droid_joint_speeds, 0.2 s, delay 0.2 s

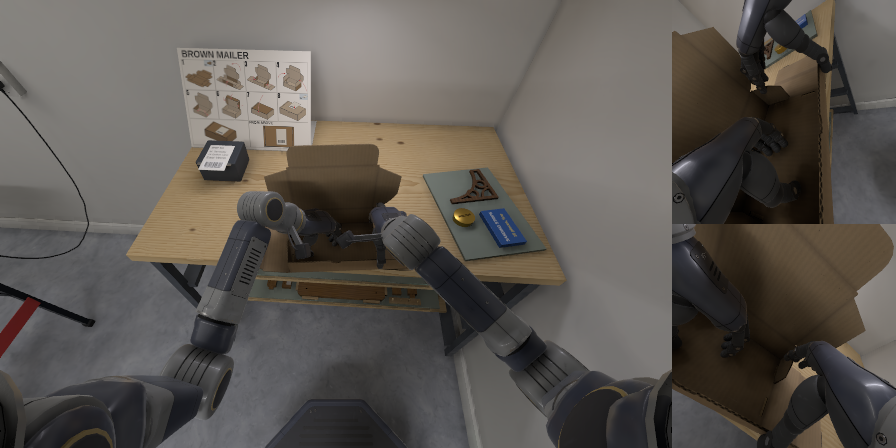R joints 43 33 -79 106 4 -77 43, 498 -98 910, 13 1 -99, 99 4 13, 96, tips 15 -20 118, 21 104 125, 4 110 121, -12 106 121, -28 104 102. L joints 3 25 -19 84 32 -79 -39, 505 34 867, 1 0 -100, -54 84 -1, 52, tips 14 -14 124, 21 -81 125, 4 -81 125, -12 -82 122, -28 -84 109. Torso joints 619. Base. Head 0 52. Camera 101 -1 1474, 62 0 -79, 0 -100 0

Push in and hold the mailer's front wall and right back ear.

[0.00, 0.00, 0.00, 0.00, 0.00, 0.00, 0.00, 0.03, -0.001, 0.021, 0.004, 0.000, -0.008, 0.003, 0.000, -0.007, 0.007, 0.000, -0.006, 0.000, 0.000, 0.000, 0.000, 0.00, 0.00, 0.00, 0.00, 0.00, 0.00, 0.00, 0.49, 0.000, 0.000, 0.000, 0.000, 0.000, 0.000, 0.000, 0.000, 0.000, 0.000, 0.000, 0.000, 0.000, 0.000, 0.000, 0.000, 0.000, 0.000, 0.00, 0.00, 0.00]
